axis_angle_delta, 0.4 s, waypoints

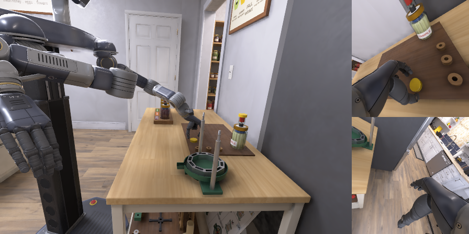R 321 -398 209, 0 0 -100, 96 -30 0, 96, tips 15 -12 123, 21 106 124, 4 106 125, -13 107 122, -28 104 102. L 597 237 43, 0 0 -100, -79 -61 0, 58, tips 14 -10 124, 23 -83 125, 6 -84 125, -10 -40 66, -21 -39 59. Base. Camera 661 -646 406, -19 94 -28, 98 21 5

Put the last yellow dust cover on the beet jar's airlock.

right position: 0.0 0.0 0.0; thumb: 0.0 0.0 0.0
left position: -0.1 0.1 -1.8; rotation: -0.06 0.10 0.99 0.5; gripper: 4.4; thumb: 0.1 -0.7 0.0; index: 0.0 0.9 0.0; middle: 0.0 0.9 0.0; ring: 0.0 0.0 0.0; little: 0.1 0.0 -0.1
base: 0.0 0.0 0.0
